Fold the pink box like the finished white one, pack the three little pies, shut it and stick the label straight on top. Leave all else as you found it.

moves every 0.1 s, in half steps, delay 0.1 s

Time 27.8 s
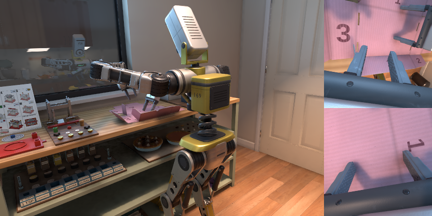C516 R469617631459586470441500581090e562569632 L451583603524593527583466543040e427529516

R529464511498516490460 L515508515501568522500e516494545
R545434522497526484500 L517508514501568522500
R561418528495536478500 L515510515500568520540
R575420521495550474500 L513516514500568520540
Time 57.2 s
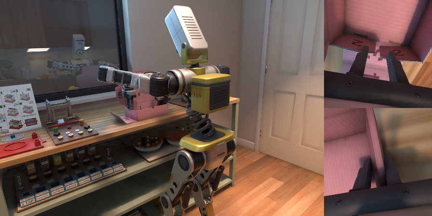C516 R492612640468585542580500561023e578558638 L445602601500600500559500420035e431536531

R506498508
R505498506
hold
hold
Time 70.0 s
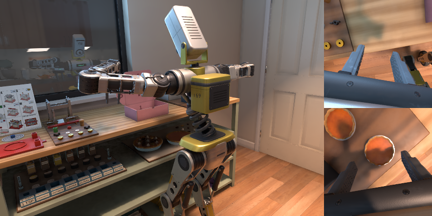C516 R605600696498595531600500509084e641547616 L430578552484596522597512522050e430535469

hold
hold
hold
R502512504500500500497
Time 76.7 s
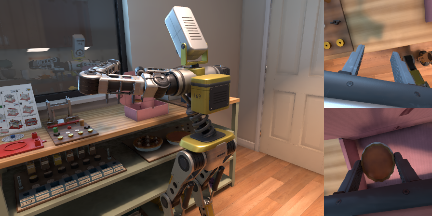C516 R455595617482595524580500560059e535550619 L430578551484596522597512522050e430536469

R493574508
R497564503
R500550500
R500532500
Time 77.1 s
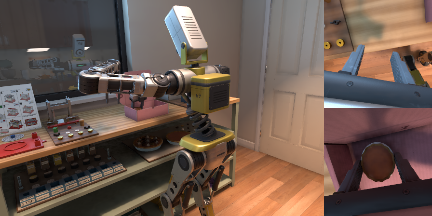C516 R454610619482595525580500560059e535557618 L430578551484596521597512522050e430536469

R499522498
R500516500500500500521
R500510500
hold
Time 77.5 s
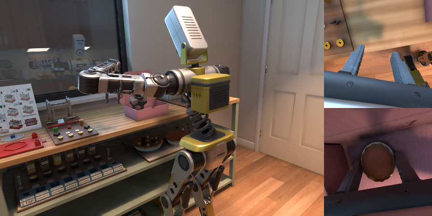C516 R454616618482595525580500560065e535560617 L430578551484596522597512522050e430536469

hold
R500496500
R502488499
R502474499
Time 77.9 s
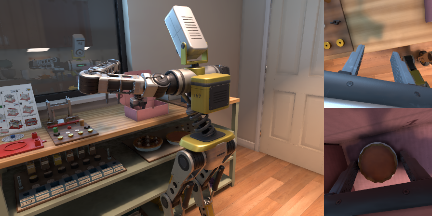C516 R454616618482595525580500560080e535561617 L430578551484596522597512522050e430536469

R503452497
R507432490
R512414484e506452513
R523410483500502500504
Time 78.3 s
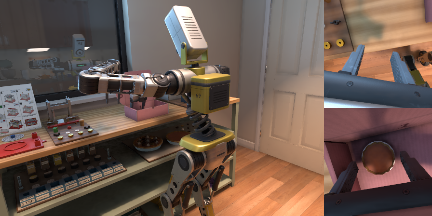C516 R454607618482595525580500560080e535556619 L430578551484596522597512522050e430536469

R551438517501506502500
R582474555503508501500
R598494577503510501500
R600496576503512501500
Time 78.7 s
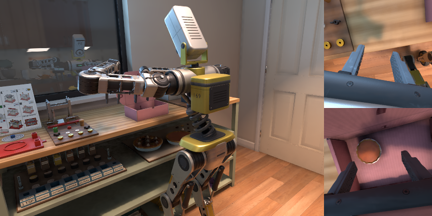C516 R465593621482595526582500557084e544550627 L430578551484596522597511522050e430536469

R599496574502512499500e599500545
R599494574503510501500e602496538
R597494575503510501500e605496530
R597494575503512501500
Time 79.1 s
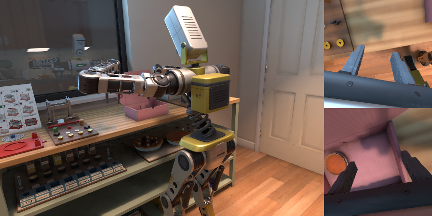C516 R487592637482594530586500551084e566550637 L430578551484596522597511522050e430535469

R597494575503512501500
R598494572503510501500
R598496572502510499500
R598498572502510499500
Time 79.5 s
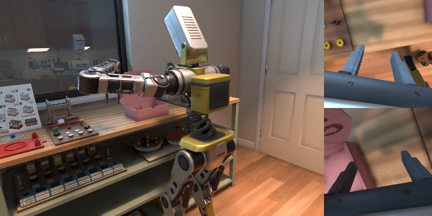C516 R508590653484593533590500543084e588551640 L430578551484596522597511522050e430536469

R599500574502510499500e590492486
R599500574503510501500
R596502573503510501500
R598502572502510499500
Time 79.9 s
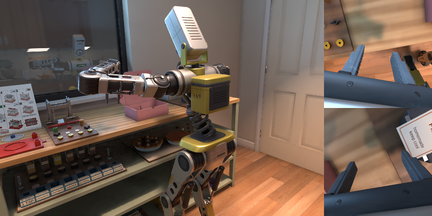C516 R530590669486592536593500537084e608550637 L430578551484596522597511522050e430536469

R598502572502510499500
R598502572503510501500
R598504572503510501500e547490477
R599502574503508501500
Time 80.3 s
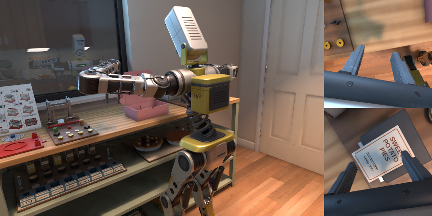C516 R551591685488592538595500530084e621550631 L430578551484596522597512522050e430536469

R599500574503508501500
R597502570502510499500
R588502564502510499500
R575502554502508499500
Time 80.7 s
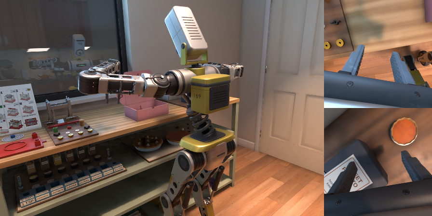C516 R573591701490591540597500523084e628549628 L430578551484596522597512522050e430536469

R556502543
R540500530503504501500
R520500515
hold
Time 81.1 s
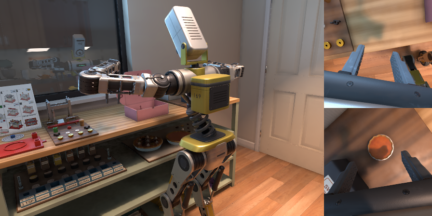C516 R586592711492591541598500519084e628549627 L430578551484596522597512522050e430536469

hold
R498512505497500497497
R498528510492498497496
R494548516488496499500
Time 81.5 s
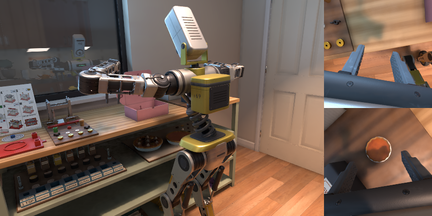C516 R586592712492591541598500519081e627549628 L430578551484596522597512522050e430536469

R493560518486496498500
R494562520488496497500
R495558518492498497500
R497544512
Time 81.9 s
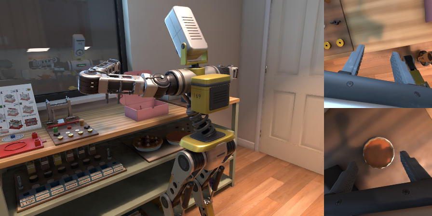C516 R585604715493595531598500522080e619553632 L430578551484596522597512522050e430536469

R497532508
R499526507e490502502
R498524505500498500497
hold
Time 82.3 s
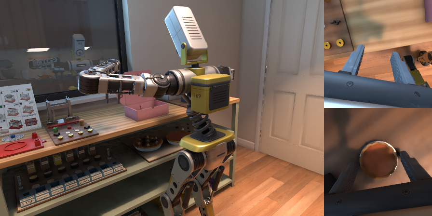C516 R584612718493595530598500522080e614555634 L430578551484596522597512522050e430536469

R500506500500500500497
hold
R500500500500500500497
hold
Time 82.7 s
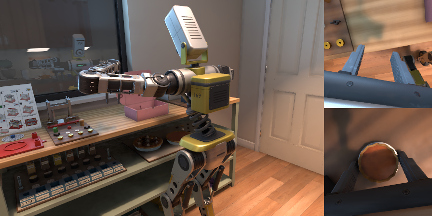C516 R584614718493595530597500522074e614555634 L430578551484596521597512522050e430536469

R500498500500500500497
hold
R500500500500500500497
R500500500
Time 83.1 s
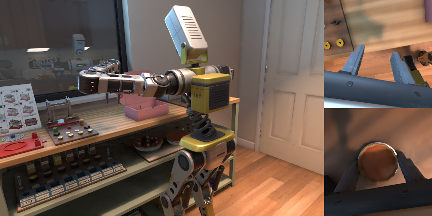C516 R584614718493595530597500522069e614555634 L430578551484596522597512522050e430536469

hold
hold
R500498500500500500497
R500486500500500500496
R500472500
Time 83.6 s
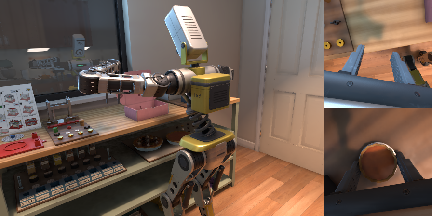C516 R584614718493595530597500522065e614555634 L430578551484596522597512522050e430536469

R500448500
R497426499
R484408488
R467408471500498500497
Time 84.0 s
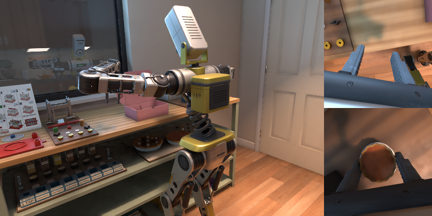C516 R584604718493595530597500523063e615552634 L430578551484596521597512522050e430536469

R442436449500494500496
R421472432500492500509
R411494424500492500497e510494498
R408500423498492501500
